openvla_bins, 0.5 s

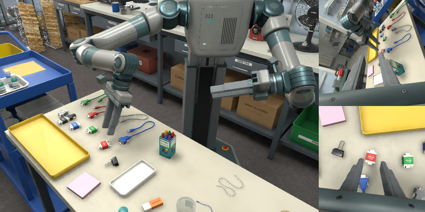R -193 85 984, -31 89 32, -52 -44 73, 41. L 185 -45 866, -95 13 29, 32 34 89, 32. Camera 680, 0 -84 -54

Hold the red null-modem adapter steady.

129 133 129 129 131 130 81 76 131 132 61 147 147 64
